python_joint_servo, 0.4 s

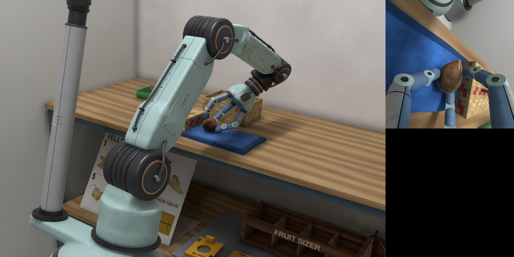R joints 6 22 82 26 106 -98, 398 58 39, -60 47 -65, 19 87 45, 44, tips 0 -27 146, 27 16 146, -27 17 146. Torso joints 57. Base. Camera -813 -689 536, 78 53 -34, 57 -82 4
arm.servo_j([0.113, 0.387, 1.429, 0.447, 1.856, -1.718])
arm.gripper.move(0.044)
arm.move_thumb(0.000, -0.027, 0.146)
arm.move_index(0.027, 0.016, 0.146)
arm.move_middle(-0.027, 0.017, 0.146)
torso.move(0.057)
base.move(0.000, 0.000, 0.000)

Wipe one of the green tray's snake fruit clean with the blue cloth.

arm.servo_j([0.160, 0.240, 1.585, 0.432, 1.659, -1.811])
arm.gripper.move(0.029)
arm.move_thumb(0.000, -0.017, 0.143)
arm.move_index(0.015, 0.009, 0.142)
arm.move_middle(-0.016, 0.008, 0.142)
